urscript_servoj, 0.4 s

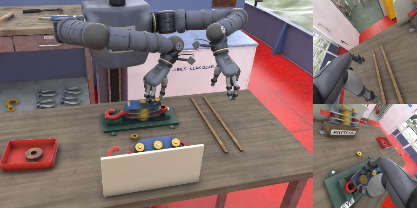R joints 105 -8 -101 93 -87 111 -19, 424 54 94, 0 0 -100, 43 -90 0, 30, tips 15 24 124, 24 69 125, 6 70 125, -10 40 66, -22 39 59. L joints 107 69 -98 122 65 -75 64, 511 291 143, 2 0 -100, -99 -13 -2, 96, tips 16 12 123, 24 -106 124, 7 -106 126, -10 -40 66, -21 -39 60. Torso joints 639. Base. Camera 1387 -341 734, -78 32 -54, 35 93 4
servoj([1.8282, -0.1327, -1.7695, 1.6228, -1.5249, 1.9433, -0.3291]) # right
rq_move(175) # right
set_thumb([0.015, 0.024, 0.124]) # right
set_index([0.024, 0.069, 0.125]) # right
set_middle([0.006, 0.070, 0.125]) # right
set_ring([-0.010, 0.040, 0.066]) # right
set_little([-0.022, 0.039, 0.059]) # right
servoj([1.8588, 1.2108, -1.7060, 2.1372, 1.1409, -1.3108, 1.1216]) # left
rq_move(0) # left
set_thumb([0.016, 0.012, 0.123]) # left
set_index([0.024, -0.106, 0.124]) # left
set_middle([0.007, -0.106, 0.126]) # left
set_ring([-0.010, -0.040, 0.066]) # left
set_little([-0.021, -0.039, 0.060]) # left
set_torso([0.639])
set_base([0.000, 0.000, 0.0000])

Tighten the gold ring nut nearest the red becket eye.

servoj([1.8651, 0.0742, -1.7737, 1.9957, -1.9166, 1.6378, -0.9835]) # right
rq_move(176) # right
set_middle([0.006, 0.069, 0.125]) # right
set_little([-0.021, 0.039, 0.059]) # right
servoj([1.8594, 1.2097, -1.7058, 2.1369, 1.1412, -1.3121, 1.1219]) # left
set_thumb([0.015, 0.012, 0.123]) # left
set_little([-0.021, -0.039, 0.059]) # left
set_base([0.000, 0.000, 0.0002])
